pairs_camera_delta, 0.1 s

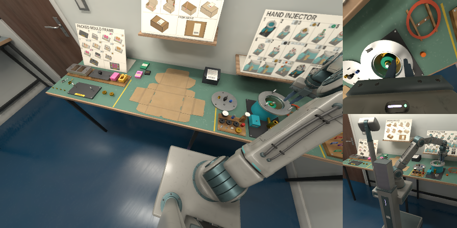R 656 -76 635, 1 53 85, 73 58 -36, 20. Base. Camera 635, 0 -53 -85

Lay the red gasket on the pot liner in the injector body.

position x=+56 y=+20 z=-4 rotation rx=+0.1 ry=+10.6 rz=+16.7 grip=-1 | base forward=+0 left=+0 turn_left=+0.0
